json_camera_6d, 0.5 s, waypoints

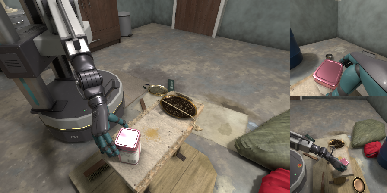R -85 147 523, 58 69 43, -19 63 -75, 93, tips 15 -8 122, 21 102 119, 4 103 123, -12 104 120, -28 101 99. Camera 549, -2 -77 -64
{"arm": {"position": [-0.085, 0.147, 0.523], "rotation": [0.789, -0.354, -0.502, -0.193, 0.633, -0.749], "gripper": 0.093, "thumb": [0.015, -0.008, 0.122], "index": [0.021, 0.102, 0.119], "middle": [0.004, 0.103, 0.123], "ring": [-0.012, 0.104, 0.120], "little": [-0.028, 0.101, 0.099]}}

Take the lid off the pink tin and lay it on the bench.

{"arm": {"position": [-0.058, 0.144, 0.512], "rotation": [0.979, 0.113, -0.167, -0.200, 0.629, -0.751], "gripper": 0.093, "thumb": [0.015, -0.008, 0.122], "index": [0.021, 0.102, 0.119], "middle": [0.004, 0.103, 0.123], "ring": [-0.012, 0.104, 0.120], "little": [-0.028, 0.101, 0.098]}}
